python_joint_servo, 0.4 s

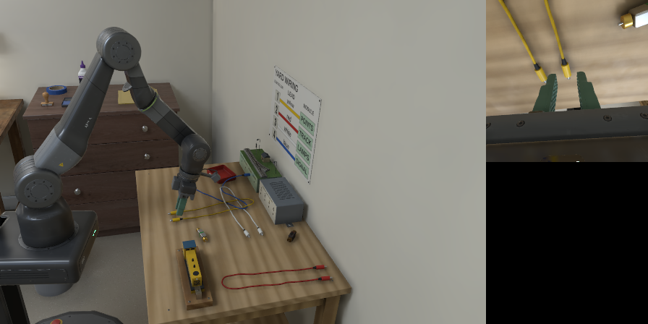R joints -24 43 96 5 55 -167, 441 117 49, -26 -4 -97, 13 -99 0, 26. Torso joints 464. Base. Camera 533 -1015 815, 9 88 -46, 100 -8 4
arm.servo_j([-0.420, 0.747, 1.680, 0.087, 0.966, -2.914])
arm.gripper.move(0.026)
torso.move(0.464)
base.move(0.000, 0.000, 0.000)

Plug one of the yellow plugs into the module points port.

arm.servo_j([-0.431, 0.831, 1.620, 0.072, 1.052, -2.895])
